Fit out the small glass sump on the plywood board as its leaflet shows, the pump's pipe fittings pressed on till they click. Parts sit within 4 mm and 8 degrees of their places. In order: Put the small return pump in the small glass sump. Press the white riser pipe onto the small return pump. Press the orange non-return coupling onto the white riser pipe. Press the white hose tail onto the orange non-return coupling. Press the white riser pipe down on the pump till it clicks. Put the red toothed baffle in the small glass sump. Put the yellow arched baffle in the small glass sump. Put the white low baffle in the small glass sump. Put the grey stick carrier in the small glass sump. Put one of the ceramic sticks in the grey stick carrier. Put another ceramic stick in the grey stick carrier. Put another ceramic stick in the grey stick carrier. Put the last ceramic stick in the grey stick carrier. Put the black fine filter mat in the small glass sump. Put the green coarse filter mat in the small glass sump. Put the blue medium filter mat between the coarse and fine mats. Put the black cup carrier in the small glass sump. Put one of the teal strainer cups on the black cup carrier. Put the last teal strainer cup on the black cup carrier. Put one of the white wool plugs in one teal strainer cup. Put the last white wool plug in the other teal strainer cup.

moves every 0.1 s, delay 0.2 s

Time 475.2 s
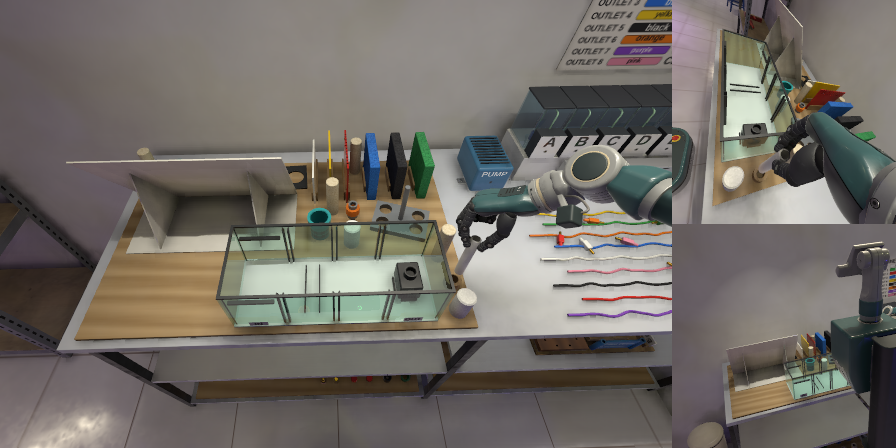C552 R568626343488598483417500556012t516532624i524557625m507560626r490541557l478541551e621558265 E500552

R463468497500501500500
R454492496i498494498e495494514
R453513495e492500517
R463528496t500517494
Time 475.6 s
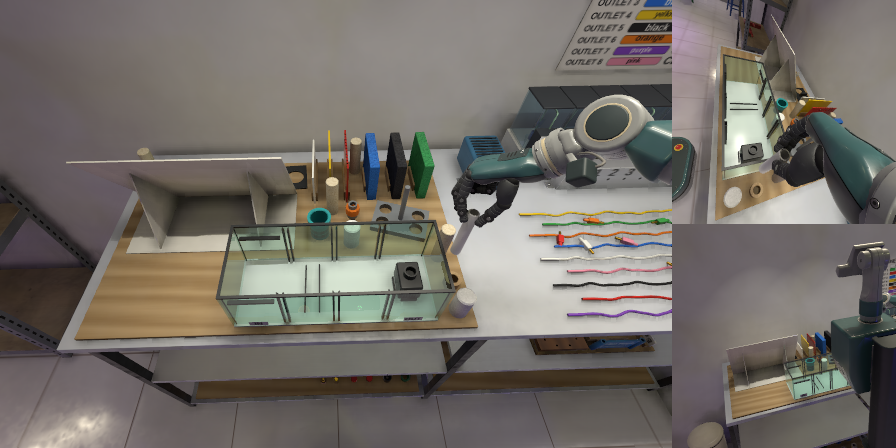C552 R557610342488598484418500557011t516532624i524556625m507559626r490543556l478542551e620555268 E500552

R476534497t501519493i499492497m498488494
R488532498t501522492i498491496m498487493
R494526498t501519493i498492497m499488494
R498518498t500516494i498494497m500489495
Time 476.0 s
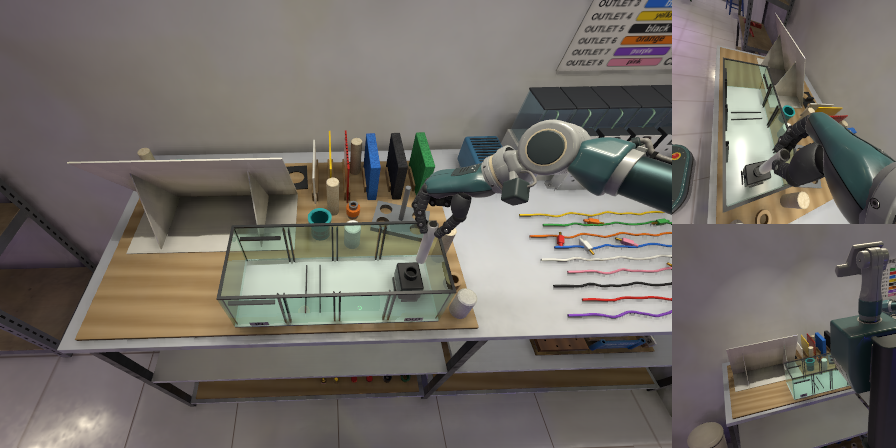C552 R543622341488598483418500557011t516532624i524556625m506559625r490543556l478542551e617559274 E500552

R499511499t500515495i499494498m500490496
R499505499
R498502499
hold
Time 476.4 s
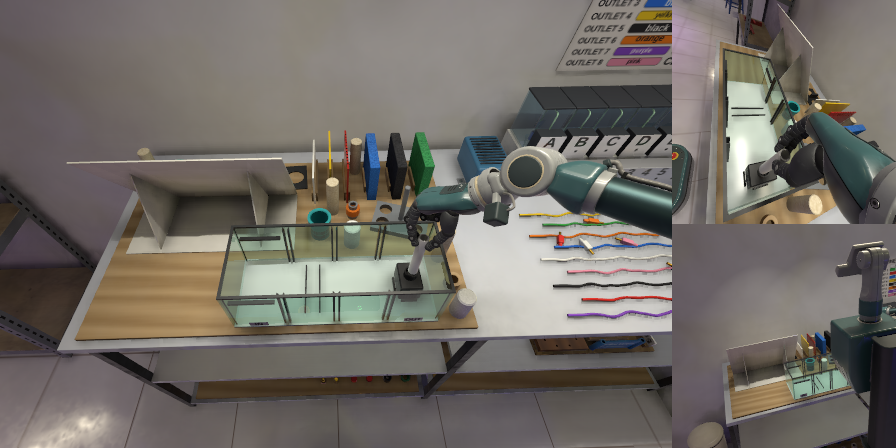C552 R543630341488598483418500557011t516532624i523556625m505559625r490543556l478542551e616561274 E500552

hold
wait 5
Rt499515495m500490495
R499500499501500499500
R499501499503500499500
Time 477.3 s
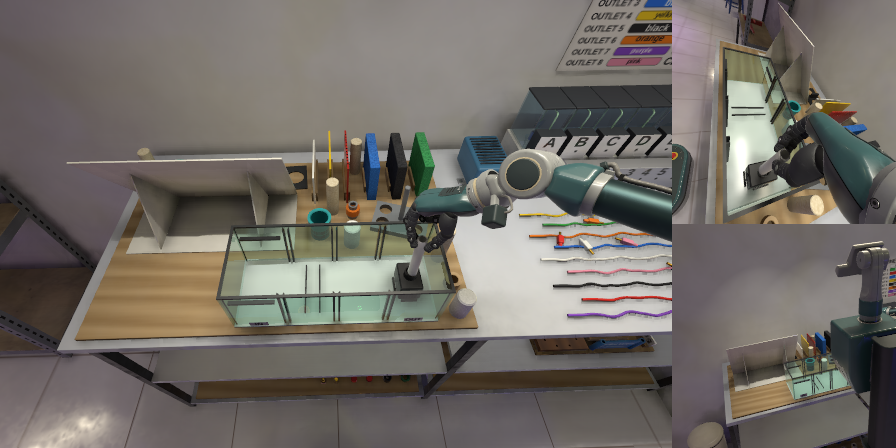C552 R543630341488598483418500557011t516532624i524556625m505559625r490543556l478542551e616561275 E500552

R498501498504500499500
R498502498504500499500
R498502498503500499500
R499502499503500500500
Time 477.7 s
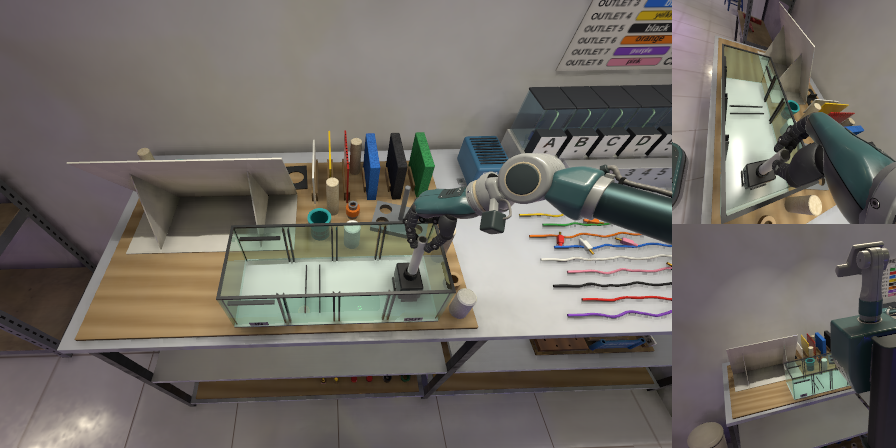C552 R543631341489599488418498557011t516532624i524556625m506559625r490543556l478542551e617561274 E500552

R499501499
R499502499
hold
R499503499
